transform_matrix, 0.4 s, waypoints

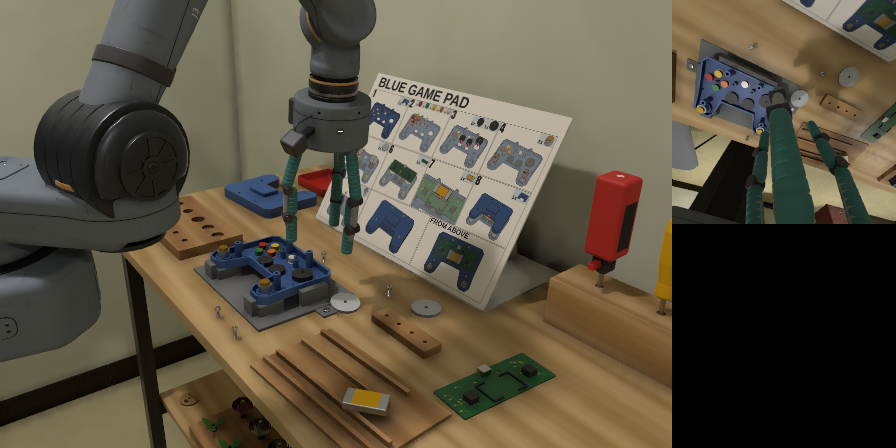R 471 73 113, -3 8 -100, 97 -22 -5, 78. Base. Camera 135 -668 486, 39 82 -41, 90 -43 0
matrix: 0.223 0.974 -0.028 0.471 0.972 -0.220 0.082 0.073 0.074 -0.046 -0.996 0.113; gripper: 0.078
base: 0.000 0.000 0.000

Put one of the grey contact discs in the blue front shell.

matrix: 0.309 0.951 -0.022 0.494 0.945 -0.304 0.121 0.040 0.109 -0.058 -0.992 0.058
